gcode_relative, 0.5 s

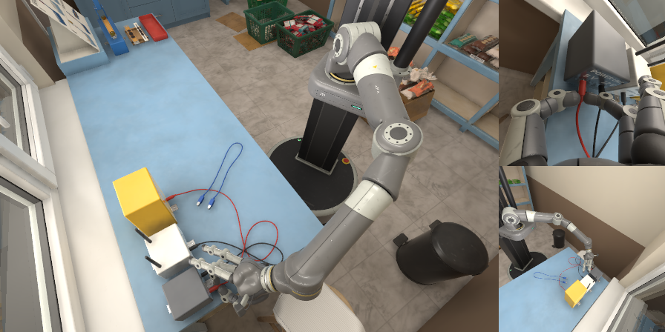R 864 -17 784, 42 -67 -61, -36 -74 57, 3, tips 0 -15 157, 30 105 172, 0 12 160, -30 105 172. Camera 896 117 1561, -46 -29 -84, -53 85 0

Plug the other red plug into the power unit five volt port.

G91 G1 X5.2 Y-2.6 Z-0.2 A0.0 B0.0 C0.0 S0.0
M100 (index) 0.0 -7.0 3.8
M100 (ring) 0.0 -6.4 2.6
